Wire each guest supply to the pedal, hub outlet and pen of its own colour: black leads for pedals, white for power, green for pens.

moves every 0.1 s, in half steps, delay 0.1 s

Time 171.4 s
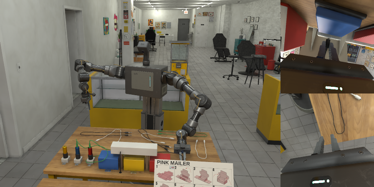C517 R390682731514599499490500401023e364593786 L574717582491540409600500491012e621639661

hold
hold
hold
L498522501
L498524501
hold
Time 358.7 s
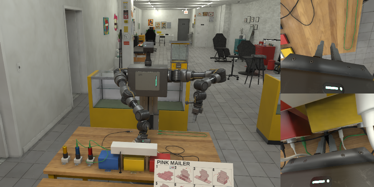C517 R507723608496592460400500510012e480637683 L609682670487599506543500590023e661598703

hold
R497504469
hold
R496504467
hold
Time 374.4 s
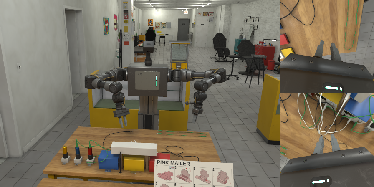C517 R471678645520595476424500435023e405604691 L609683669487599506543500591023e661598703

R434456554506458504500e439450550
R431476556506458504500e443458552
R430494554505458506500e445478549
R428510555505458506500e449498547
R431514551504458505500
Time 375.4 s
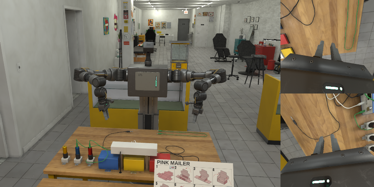C517 R436677672520598497486500401023e380598716 L609682669487599506543500591023e661597703

R431518551501458506500e468488550
R431518551501460506500
R437516546501464506500
R446514540501470506500
R460512529500478504500
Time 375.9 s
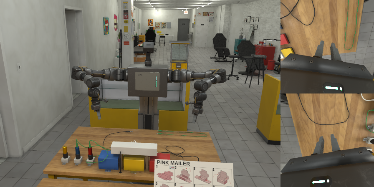C517 R420681684515599503518500402023e373598728 L609682669487599506543500591023e661597703

R473508519499484503500
R489502509
hold
R500500500
hold
hold
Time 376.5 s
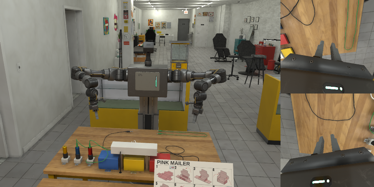C517 R417682687513599503525500403023e371599731 L609682669487599506543500591023e661597703

B500500497
B500500489
B500500477
R498500501 B500500464
R496500502 L496498500 B500500453
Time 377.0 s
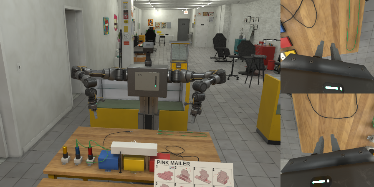C517 R411682694513599503519500402023e368599740 L602683664488599507548500588023e656597695

R495500502 B500500443
R497500503 L496498500 B500500435
B500500429
B500500425
L500500500 B500500423
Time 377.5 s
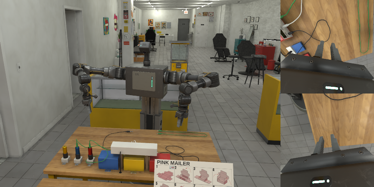C517 R393682724514599499494500400023e363599780 L570682648490599510568500573023e630597665

B500500422
B500500424
B500500428
B500500435
B500500441
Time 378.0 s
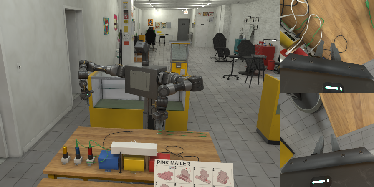C517 R381683762513599495467500406023e368599824 L531682640493599512586500552023e594597639

B500500450
B500500460
L503500501 B500500473
R501500497 B500500485
R502498495 L505500498
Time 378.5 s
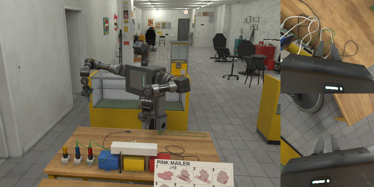C517 R380683781512599493455500411023e375599844 L512682641495599513592500540023e575597631

hold
hold
hold
L499500503
hold
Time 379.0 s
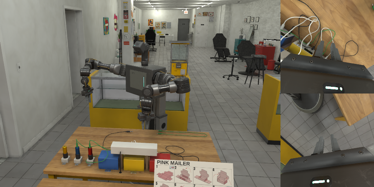C517 R380682780512599494455500411023e375598843 L513682640495599513592500540023e575597631

hold
hold
L499502503500504500500
L496504511500508500500
L491506519500512500500
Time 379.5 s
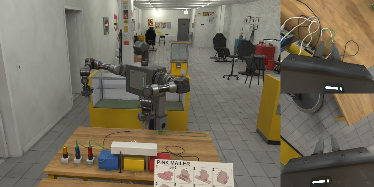C517 R380682780512599494455500411023e375598843 L512683641495599513593500538023e574598631

L487508525501518502500
L484512533503524501500
L482516539503530501500
L479520547502536499500
L476522553502540499500
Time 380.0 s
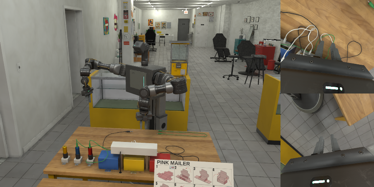C517 R380682780512599494455500411023e375598843 L508686650498599515599500516023e567598630

L475522555503540501500
L476522555503540501500
L476522555503540501500e437502498
L476520553503540501500
L477520552504540498500
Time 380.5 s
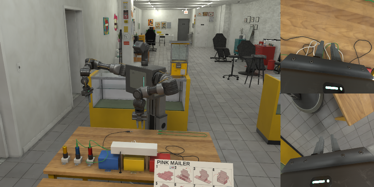C517 R380682780512599494455500411023e375599843 L502692663503598517598500481023e551600629

L476522553504540498500
L475522555502542499500
L476522555502542499500
L477520556502540499500
L477522556504540498500
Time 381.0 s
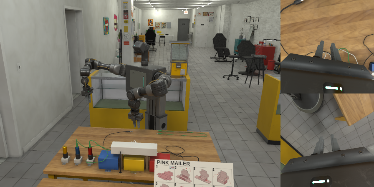C517 R380682780512599494455500411023e375599843 L496697677511598516585499448023e532603631

L476522559502540499500
L476522559502540499500
L476520559502540499500e415514534
L476520559504540498500e418516537
L477522561502540499500e415516545
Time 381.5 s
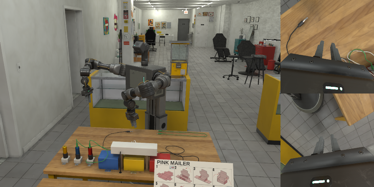C517 R380682780512599494455500411023e375598843 L490703692518598513562500422023e511608639

L477522561502540499500
L477522561501540497500
L476520559501540497500
L477522561501542497500
L478522558502540499500
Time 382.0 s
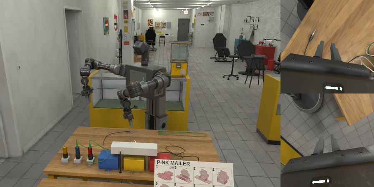C517 R380682780512599494455500411023e375599843 L485708707523597507531500405023e490613653

L478520554502538499500
L480518548501534497500
L484514542499528498500
L486512533500522500500
L490508522500514500500
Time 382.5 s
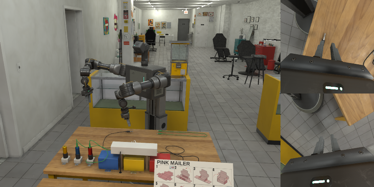C517 R380682781512599494455500411023e375599843 L480713719526597501504500400023e478617667

L495506513500510500500
L499502507
hold
hold
hold
L498508501500500496500
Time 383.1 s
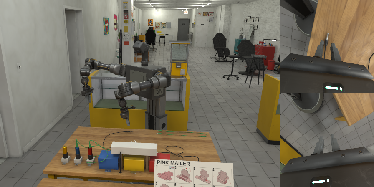C517 R380682780512599494455500411023e375599843 L479713721526597500499500400023e476618670

L497516499501498493500
L495530498501498487500
L492540497501496482500
L490548498500496480500
L491548500502496484500
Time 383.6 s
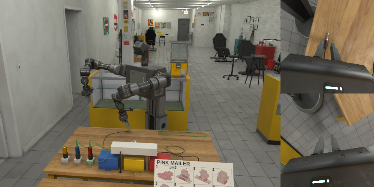C517 R380682780512599494455500411023e375599843 L478721720537593501502500400023e474624674

L496542500501498488500
L497532499
L499520498
L500512500
L500506500
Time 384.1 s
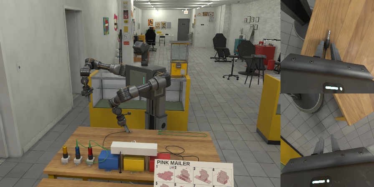C517 R380682780512599494455500411023e375599843 L477728720542591502502501400023e474630677

hold
hold
L500500500500498500477
hold
hold
hold
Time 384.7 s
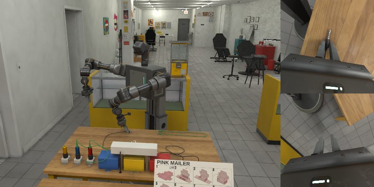C517 R380682780512599494455500411023e375599843 L477729720542591502503501400013e474631677

hold
hold
L502500499
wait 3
L500492500e494488505
L500484500e493480503
L500466500e498472495
L501452502500500500500
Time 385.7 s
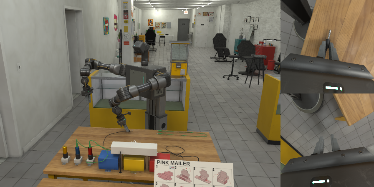C517 R380682780512599494455500411023e375599843 L477726720542591502503501400013e473627677

L500430500e496442491
L502418499e495418494
L502416499e497416493
L501422502
L501442502
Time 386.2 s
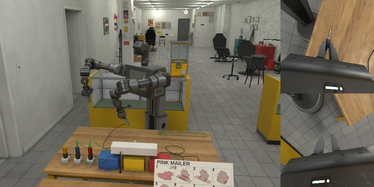C517 R380682780512599494455500411023e375598843 L477709720542591502503500400013e473613675

L500462500
L501482497
hold
hold
hold
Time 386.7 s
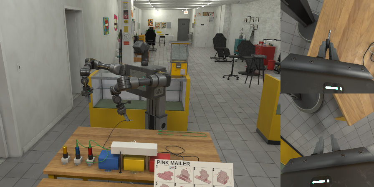C517 R380682780512599494455500411023e375598843 L477702720542591502503500400013e474606673

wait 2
B500500506
B500500517
B500500530
R502498495 B500500542
L503500497 B500500551
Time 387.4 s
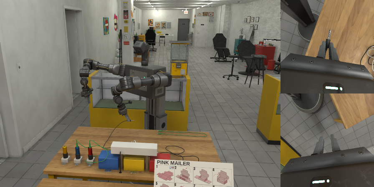C517 R381682769513599494462500407023e370598831 L482702717542591505511500401013e482606670

B500500560
R501500497 B500500567
B500500572
R502500499 B500500577
B500500578
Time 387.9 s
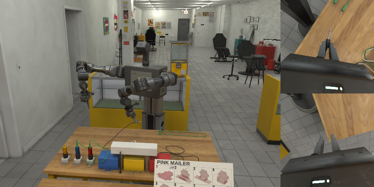C517 R387682737514599498484500401023e364598800 L498702709540591514533500406013e505606664

B500500577
L503500501 B500500575
B500500570
B500500565
B500500557
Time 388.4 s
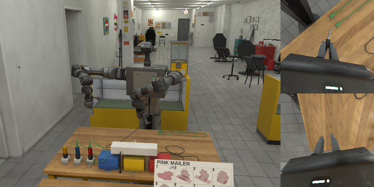C517 R407682699514599502514500401023e367598747 L521702705534591526560501420013e545606665

B500500547
R499500503 B500500536
L498498501 B500500525
R497500503 B500500513
R495500504 L496500502
